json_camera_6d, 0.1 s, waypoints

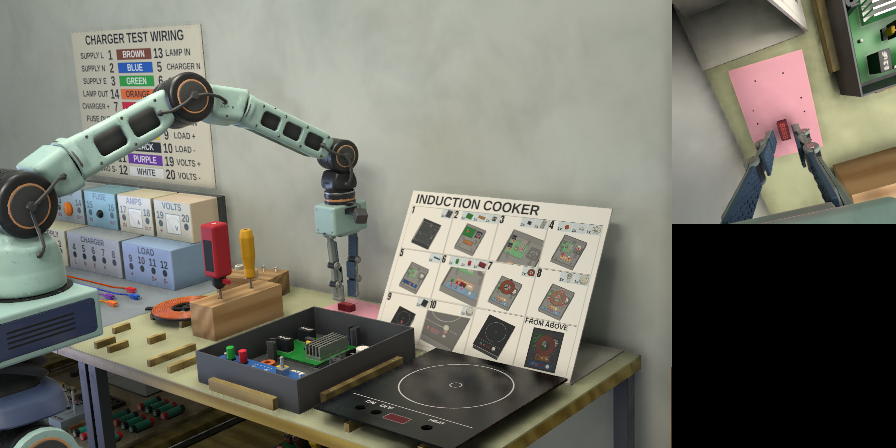R 20 134 1990, 6 98 21, -72 19 -67, 30. Base. Camera 613, -7 -98 -21
{"arm": {"position": [0.020, 0.134, 1.990], "rotation": [0.692, 0.109, -0.713, -0.719, 0.190, -0.669], "gripper": 0.030}, "base": [0.000, 0.000, 0.000]}

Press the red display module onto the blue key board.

{"arm": {"position": [0.020, 0.133, 1.989], "rotation": [0.693, 0.109, -0.712, -0.718, 0.193, -0.669], "gripper": 0.030}, "base": [0.000, 0.000, 0.000]}
